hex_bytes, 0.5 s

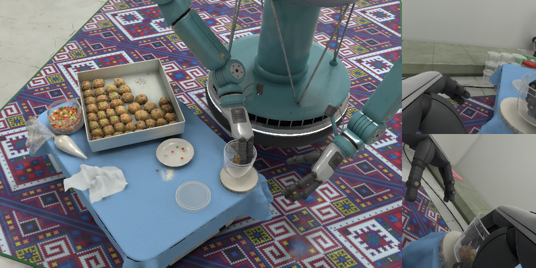R 122 812 699, 5 96 -27, 14 -28 -95, 27, tips 15 26 124, 21 66 125, 4 70 125. L 236 813 642, -74 65 18, 24 1 97, 92, tips 15 7 124, 21 -100 125, 4 -100 125. Camera 851, 1 72 70, 100 -2 0

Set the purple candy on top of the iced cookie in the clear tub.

86E7BF82A7A58A0607DF98008008008008008008008008008008008008008008000B6800800800800800800800800800
